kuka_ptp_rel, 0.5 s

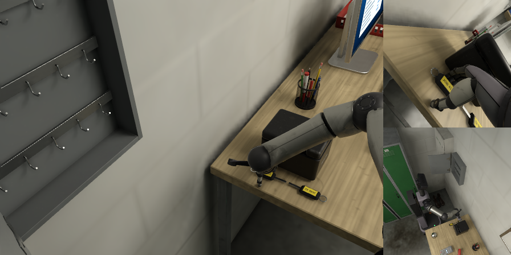R joints 112 60 32 99 61 71 -49, 455 -399 13, 0 0 -100, 13 -99 0, 60, tips 13 3 105, 18 77 106, 3 75 106, -10 74 102. Torso joints 766. Camera 181 286 868, 47 -58 -66, -81 -58 -6

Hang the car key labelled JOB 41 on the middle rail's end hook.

GRIP(46.4)
SET_thumb({thumb_x 0.1, thumb_y 5.6, thumb_z 0.0})
SET_index({index_x -0.1, index_y -3.2, index_z 0.0})
SET_middle({middle_x 0.1, middle_y -7.3, middle_z 0.1})
SET_ring({ring_x 0.0, ring_y -7.4, ring_z 0.0})
